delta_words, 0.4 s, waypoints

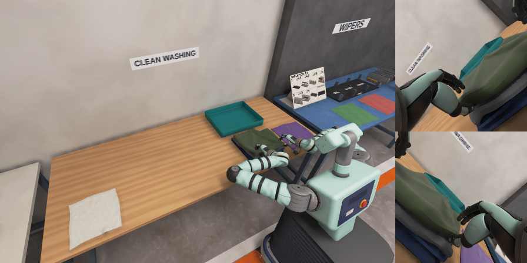R 576 967 993, -23 87 42, -38 -48 79, 34, tips 12 16 105, 18 63 105, 3 63 106. L 389 966 902, -23 87 43, 39 49 -78, 35, tips 13 -16 104, 18 -63 105, 3 -63 105. Base. Camera 1064, -1 65 76, 100 2 0

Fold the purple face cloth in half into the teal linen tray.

R left 1 up 14 near 1 tipnear 1 open 13t500493500i500506500m500506500 L up 13 near 1 tipnear 1 open 12t500507500i500494500m500494500 B500500500
